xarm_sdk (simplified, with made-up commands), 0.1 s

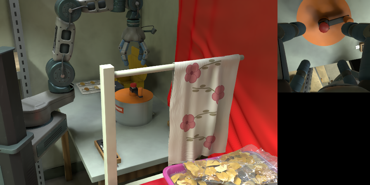R 424 -328 1059, 0 0 -100, -94 35 0, 90, tips 0 -55 158, 54 0 157, 0 54 158, -54 0 157. Base. Camera -846 -667 1421, 90 22 -37, 24 -97 1
arm.set_servo_cartesian([424.4, -328.2, 1058.7, -179.9, -0.1, -110.7])
arm.set_gripper_position(475)
arm.move_thumb(0.0, -54.5, 157.6)
arm.move_index(54.0, 0.0, 157.4)
arm.move_middle(0.0, 54.1, 157.5)
arm.move_ring(-54.0, 0.0, 157.5)
base.move(0.0, 0.0, 0.0)

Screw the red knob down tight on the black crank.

finish()
